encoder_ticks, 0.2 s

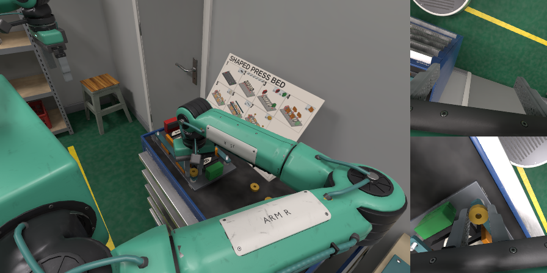R joints 91 29 -95 120 -92 86 -146, 443 -58 57, 0 0 -100, -84 54 0, 27. L joints 26 107 7 137 125 -101 47, 297 380 275, 0 0 -100, 0 100 0, 110. Torso joints 692. Base. Camera 108 -388 593, 58 50 -64, 69 -73 5
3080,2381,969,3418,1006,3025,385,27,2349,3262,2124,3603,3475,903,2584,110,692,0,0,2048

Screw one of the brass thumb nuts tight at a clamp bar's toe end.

3074,2381,972,3416,1003,3027,560,21,2348,3262,2124,3603,3475,904,2584,110,692,0,0,2048
